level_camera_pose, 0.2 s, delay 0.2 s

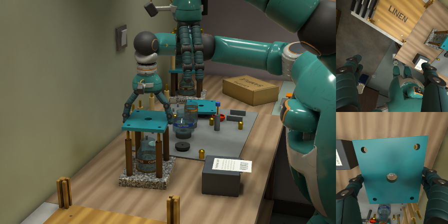R -66 507 1330, 0 100 1, -98 0 17, 122, tips 0 -70 146, 12 69 147, -12 69 147. L 35 235 919, 0 100 0, -16 0 99, 126, tips 0 75 145, 12 -74 147, -12 -74 147. Base. Camera 703, 0 34 94, 100 1 0
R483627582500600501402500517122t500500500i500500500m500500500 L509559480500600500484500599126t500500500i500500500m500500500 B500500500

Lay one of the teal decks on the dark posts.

R483629583500600501402500517107t500539503i500468504m500469504
